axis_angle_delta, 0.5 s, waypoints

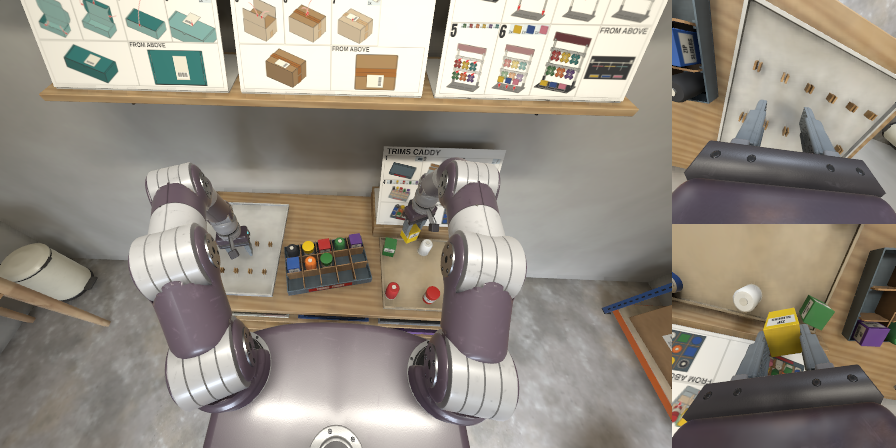R 547 -249 974, 1 1 -100, -42 91 0, 43. L 444 353 936, -2 0 -100, -22 98 1, 48. Base. Camera 15 3 1757, 57 2 -82, 4 -100 0

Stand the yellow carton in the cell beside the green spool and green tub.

right position: -6.0 19.3 0.6; rotation: 0.00 0.07 -1.00 10.1; gripper: 3.2
left position: 0.0 0.0 0.0
base: 0.0 0.0 0.0
